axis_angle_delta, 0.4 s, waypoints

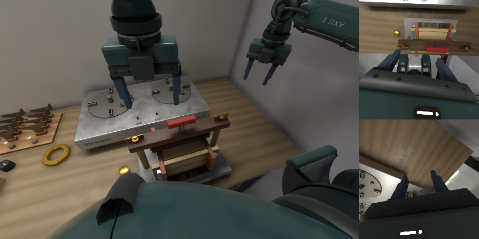R 451 -430 1038, 0 0 -100, -76 -65 0, 58. L 346 -40 1119, 0 0 -100, -20 -98 0, 92. Base. Head -18 48. Camera 104 -25 1316, 64 -21 -74, -31 -95 0

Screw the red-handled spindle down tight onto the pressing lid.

right position: 0.0 0.0 0.0
left position: 1.4 9.6 -1.1; rotation: 0.88 0.47 0.00 0.3
